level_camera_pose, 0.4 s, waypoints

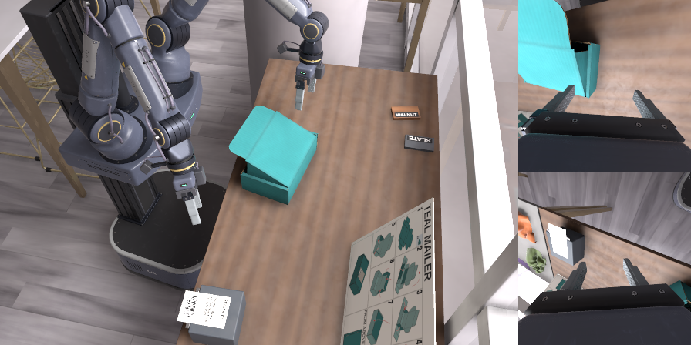R -204 950 622, 15 90 -42, -10 43 90, 68. L 97 960 1039, -10 97 -21, 38 23 89, 110. Base. Camera 1112, -4 79 61, 100 5 0
R449737406515590458490543590068 L524740510490597479538523589110 B500500500

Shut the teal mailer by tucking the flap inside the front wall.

R451737426493599487524514596080 L523740504486594470538533586110
